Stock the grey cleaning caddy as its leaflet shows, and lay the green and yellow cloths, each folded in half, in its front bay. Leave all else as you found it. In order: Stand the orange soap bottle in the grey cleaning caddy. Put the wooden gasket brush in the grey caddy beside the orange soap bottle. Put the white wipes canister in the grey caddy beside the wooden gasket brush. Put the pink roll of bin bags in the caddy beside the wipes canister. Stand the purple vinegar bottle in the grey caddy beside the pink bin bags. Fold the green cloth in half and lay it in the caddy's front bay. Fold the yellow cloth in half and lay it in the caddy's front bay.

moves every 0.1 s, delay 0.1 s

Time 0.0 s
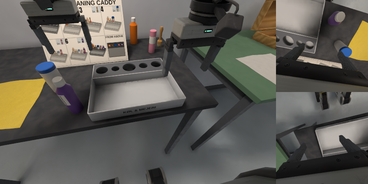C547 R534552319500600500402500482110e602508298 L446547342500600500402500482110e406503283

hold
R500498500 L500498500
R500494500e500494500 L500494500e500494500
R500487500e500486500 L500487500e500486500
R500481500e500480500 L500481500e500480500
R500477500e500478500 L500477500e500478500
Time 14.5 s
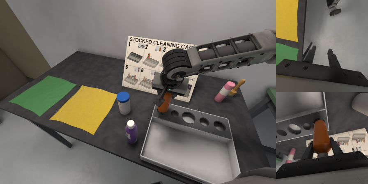C547 R531594333512593535406500533050e594525309 L394578278500600500467500406040e371535211

hold
R500500499
R500502498
R500505498
R500508499
R500512500
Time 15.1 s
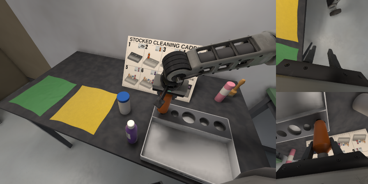C547 R531595333512593535406500533050e594526309 L394578278500600500467500406040e371535211

R500516500
R500519499
R500518500
R500515500
R500510500
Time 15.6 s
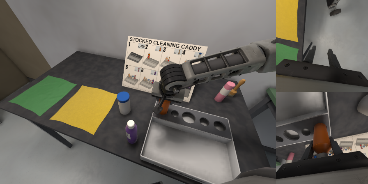C547 R531604333512593535406500533050e593530310 L394578278500600500467500406040e371535211

R500505499
hold
hold
hold
R500499500500500499518
hold
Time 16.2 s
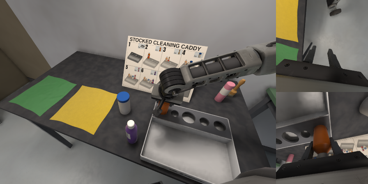C547 R531607333512593535406500533050e592532310 L394578278500600500467500406040e371535211

R500500500500500500500
hold
R500493500
R500479500
R500466500500501500500
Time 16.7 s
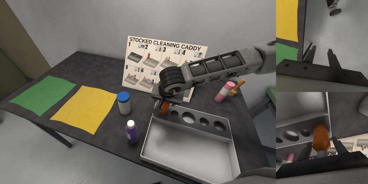C547 R531604333513593535406500533068e592531310 L394578278500600500467500406040e371535211

R502458500499503500500e505477495
R510459502498505501500e511478490
R522466507498506501500
R536475511498506501500
R545483514498507501500
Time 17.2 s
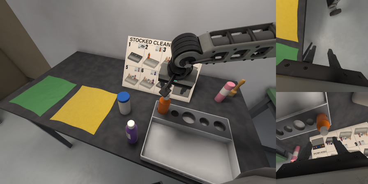C547 R538585335514594532408500540068e599522305 L394578278500600500467500406040e372535211

R550489515498507500500
R551493516498507500500
R552496517498507501500
R552498516498507501500
R552500516498507501500
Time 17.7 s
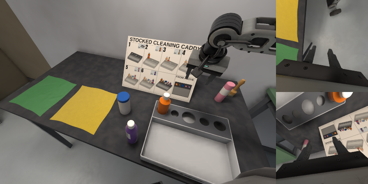C547 R565580343516595526414500552068e615525289 L394578278500600500467500406040e371535211

R552502516498507501500
R552503516498507501500
R551503516498507501500
R551504516499507501500
R552506516499507500500
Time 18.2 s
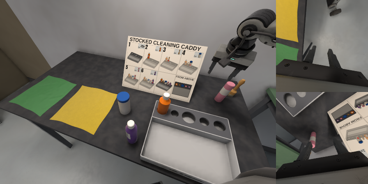C547 R593581351516597520422500562068e621528279 L394578278500600500467500406040e371535211

R552507516498507500500e499499500
R551508517499507501500e498497504
R550509517499507501500
R550511515499506501500
R549513516499506501500
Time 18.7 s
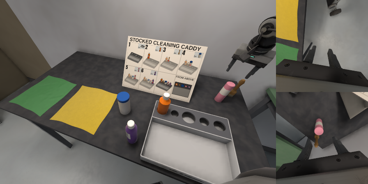C547 R621586360516598515431501572068e620528279 L394578278500600500467500406040e371535211

R547516516499505501500
R538518513
R526518509
R514513506
R505506503
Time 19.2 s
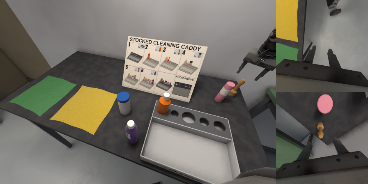C547 R642594366515598513435500576068e615531289 L394578278500600500467500406040e371535211

R500502501
hold
hold
hold
R499510499500501500490
R499520499
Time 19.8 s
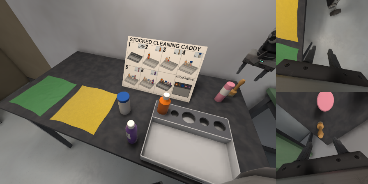C547 R642595366516598513434500576068e614532290 L394578278500600500467500406040e371535211

R499525499
R499525499
R499521498
R500515498
R500508499
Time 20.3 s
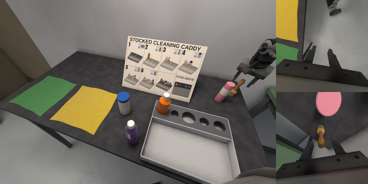C547 R642607365516598513435501576058e613536291 L394578278500600500467500406040e371535211

hold
hold
hold
R499500500500500501460
R500500500500500501460
R500500500500500500476
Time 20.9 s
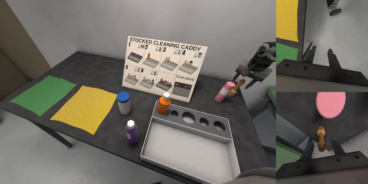C547 R641609365515598513435500576041e613536291 L394578278500600500467500406040e371535211

hold
R500492500
R500479500500500500493
R500465500500501500504
R500454499500502500500
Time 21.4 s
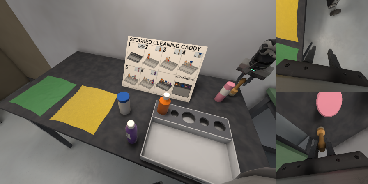C547 R641605365515598513435500576023e614535290 L394578278500600500467500406040e371535210

R496448498500504500500e505480492 Le499500500
R491448495500505500500
R481453492500504500500
R472460488500504500500
R463468484499505500500
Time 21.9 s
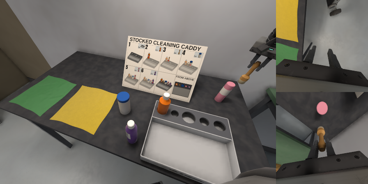C547 R637579363516598512440500580023e617526285 L394578278500600500467500406040e371535211

R456477481499505500500
R453486480500504500500
R451493480500504501500
R450499479499505501500
R449503479499505501500
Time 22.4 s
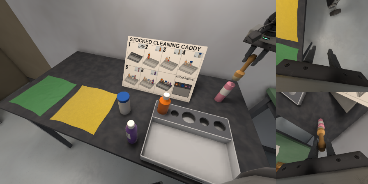C547 R614567354518598512447500585023e621526278 L394578278500600500467500406040e371535211

R449507479499504501500
R450510479499504501500e497496505
R450512479499504501500
R450514480499505501500
R451517480500505501500
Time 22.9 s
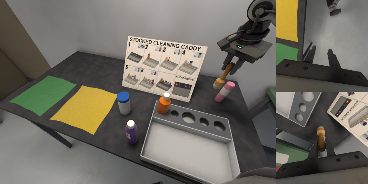C547 R587571342518598509454500589023e620525280 L394578278500600500467500406040e371535211

R452518480500504501500
R453519480499504501500
R454522481499504500500e482494525
R456524482500504500500e478495527
R458526483500503501500e478500526
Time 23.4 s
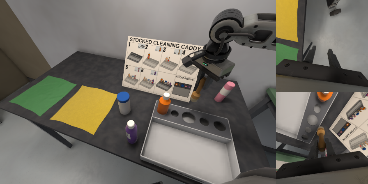C547 R562581332519598507462500592023e613523291 L394578278500600500467500406040e371535211

R466526486e478504523
R478523490
R489516495
R496507498
hold
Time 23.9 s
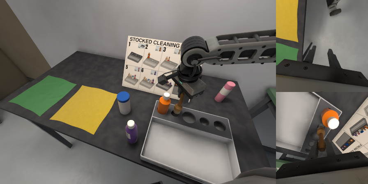C547 R546593326518598507464500593023e604524301 L394578278500600500467500406040e372535211

hold
R500503501
R499506502501500500500
R499508501
R500509500
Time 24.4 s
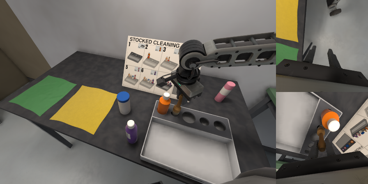C547 R546595326518598508464499593023e603525301 L394578278500600500467500406040e371535211

R500513500
R500517500
R500519500
R500519500
R500516500
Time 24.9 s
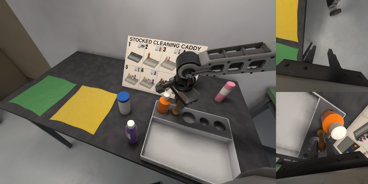C547 R546603326518598508464499593023e602528303 L394578278500600500467500406040e371535211

R500511500
R500505500
hold
R500500500
hold
R500500500500500500540
R500500500500500500540
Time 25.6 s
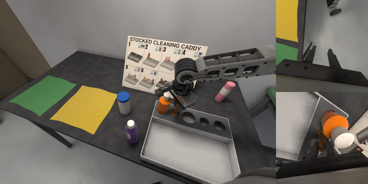C547 R546607326518598508464499593023e602530303 L394578278500600500467500406040e371535211

R500500500500500500540
R500500500500500500537
hold
hold
R500498500
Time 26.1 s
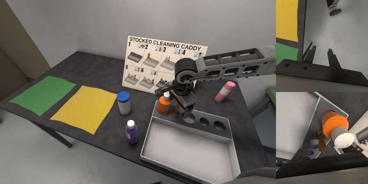C547 R546607326518598508464499593095e602530303 L394578278500600500467500406040e371535211

R498486501
R495473501
R486464503e492482505
R476461505e481479512
R465466508
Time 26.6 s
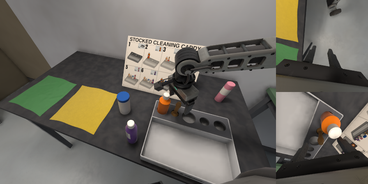C547 R543597327518598508464499593095e601526304 L394578278500600500467500406040e371535211

R458474509
R453483510
R450490510
R449497510
R449502510
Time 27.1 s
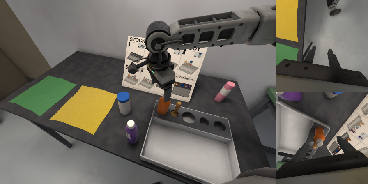C547 R520585332519598508464499593095e580520315 L394578278500600500467500406040e371535211

R450507511500500500500e451501510
R451511511
R453516510
R458521509500500501500
R470523507
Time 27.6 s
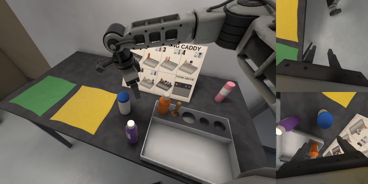C547 R493589337519598507465500594095e553522320 L394578278500600500467500406040e372535211

R483521504
R493513502
hold
hold
hold
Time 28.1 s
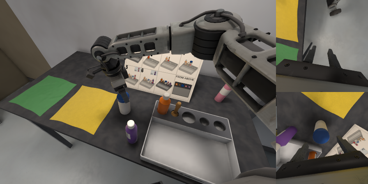C547 R484597339518598507465500594095e543528320 L394578278500600500467500406040e371535211

R501509501
R501518501
R500524500
R500523500
R500519499
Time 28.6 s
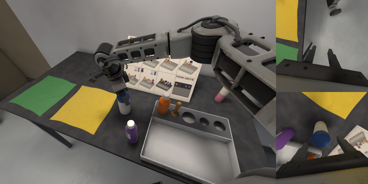C547 R485603340518598507465500594095e543531320 L394578278500600500467500406040e371535211

R500514500
R500508500
hold
hold
R500499500500500499460
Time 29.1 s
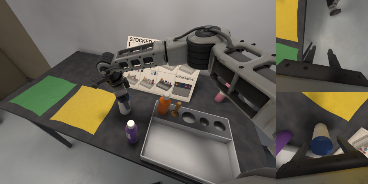C547 R485610339518598507465500594095e542535320 L394578278500600500467500406040e371535211

R500499500500500499460
R500500500500500500465
hold
R500498500
R500486500500500500493
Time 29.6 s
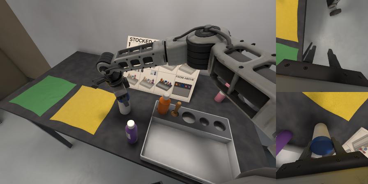C547 R485610339519598507465500594059e542535320 L394578278500600500467500406040e371535211

R500471500
R504457499
R510450497
R519450495
R527453493
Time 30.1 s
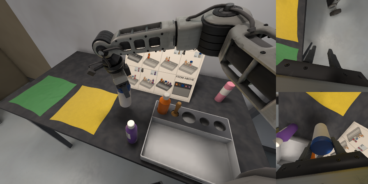C547 R488590338518598507464500593059e546525320 L394578278500600500467500406040e372535211

R534457492500501500500
R538461491
R542466490
R544470489
R547474489e545487485
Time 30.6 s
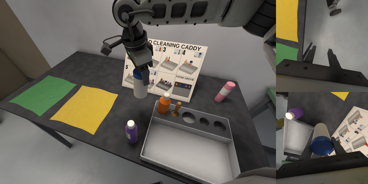C547 R507569334518598508465499594059e566514318 L394578278500600500467500406040e371535211

R549478488e546491482
R551483488e548497479
R553488488e548501475
R554496487
R553504487
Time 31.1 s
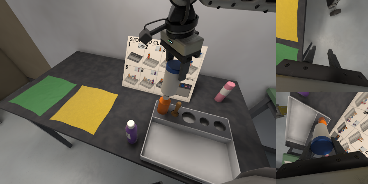C547 R534559327518598508465499594059e591510307 L394578278500600500467500406040e371535210

R550515489
R545525490
R537537491
R527545493
R516549496
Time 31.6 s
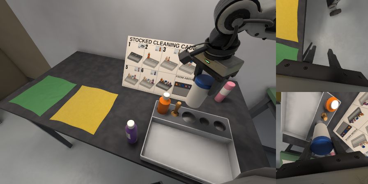C547 R558572321518598507465500594059e613521290 L394578278500600500467500406040e371535211

R508549499e505514495
R503541500e501509500
R501528500e500506501
R500514499
hold
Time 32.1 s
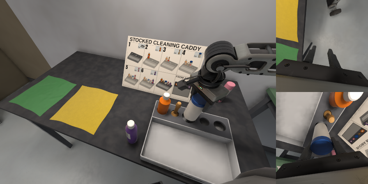C547 R561594320519598507465500594059e616528287 L394578278500600500467500406040e371535211

R500500500
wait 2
R500502501
R500504501
R501506501
R500508501
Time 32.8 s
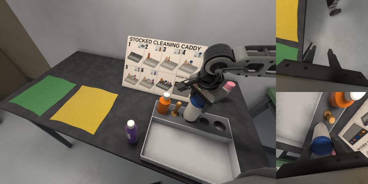C547 R561595321519598507465500594059e616529287 L394578278500600500467500406040e371535211

R500513500
R500517500
R500519500
R500519500
R500515500
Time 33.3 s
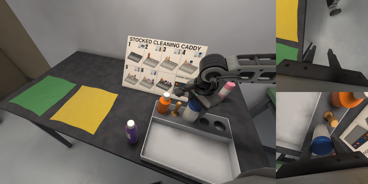C547 R561603321519598507465500594059e615531289 L394578278500600500467500406040e371535211

R500510499
R500505499
R500501500
hold
hold
R500500500500500501519
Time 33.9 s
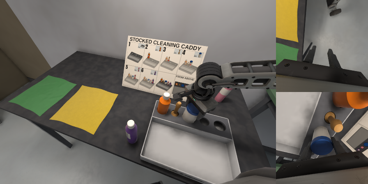C547 R561608321518598507465500594059e615533289 L394578278500600500467500406040e371535211

hold
hold
hold
R501492501
R503478502
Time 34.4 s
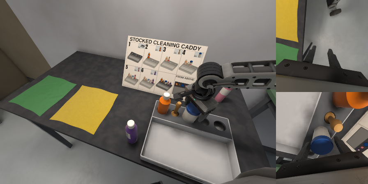C547 R561607321518598507465500594078e615533289 L394578278500600500467500406040e371535211

R509466506
R518460512
R528462518499500499500
R536470522
R541478526
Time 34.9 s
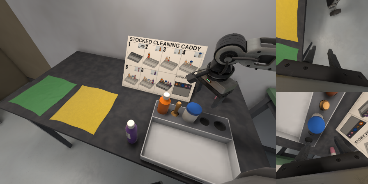C547 R571589327518598507465500594078e619529282 L394578278500600500467500406040e371535211

R544485528
R546491528
R546497529e502498494
R546502529e500497499
R546506529
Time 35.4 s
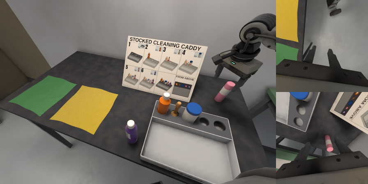C547 R595584342518598506465500594078e622529276 L394578278500600500467500406040e371535211

R545511529
R543517528
R534520523501499499500
R523522515
R512517508
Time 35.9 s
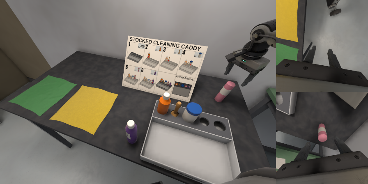C547 R617591355518598506465501594078e620529280 L394578278500600500467500406040e371535211

R504509503
hold
hold
hold
hold
R500510500500500500495
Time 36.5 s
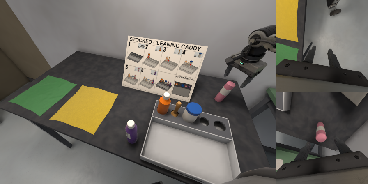C547 R619594356518598507465500593078e619530282 L394578278500600500467500406040e371535211

R500521500
R501527500
R501527500
R501523499500501500500
R500516499
